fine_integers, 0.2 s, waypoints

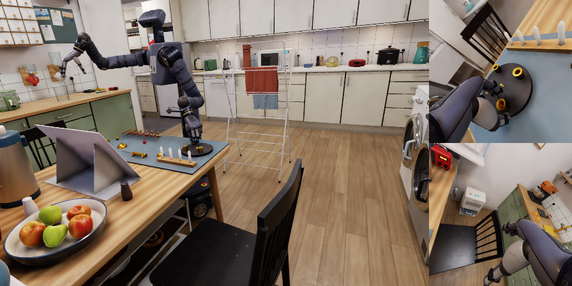R 608 -61 1186, 0 0 -100, 100 0 0, 96, tips 15 -12 123, 21 106 124, 4 106 125, -13 107 122, -28 104 102. L 152 568 800, 1 -1 -100, -1 -100 1, 32, tips 15 -24 124, 24 -70 126, 6 -71 125, -10 -41 65, -21 -39 59. Base. Camera 718 1753 1270, -48 -80 -35, -84 53 -7
60818,-6070,118635,-22214,-22203,17,9600,1494,-1205,12306,2111,10565,12424,395,10632,12532,-1254,10668,12163,-2815,10436,10223,15176,56812,79956,31310,-162,95,3180,1525,-2355,12404,2360,-7004,12551,648,-7067,12512,-977,-4073,6516,-2137,-3874,5874,0,0,0

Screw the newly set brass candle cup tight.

60753,-5990,118699,-22217,-22207,16,9600,1492,-1200,12307,2112,10562,12425,393,10631,12533,-1256,10666,12164,-2816,10434,10224,15179,56937,80043,30459,7709,3,3185,1528,-2367,12404,2357,-6997,12553,648,-7075,12515,-978,-3995,6534,-2125,-3878,5911,-11,0,6
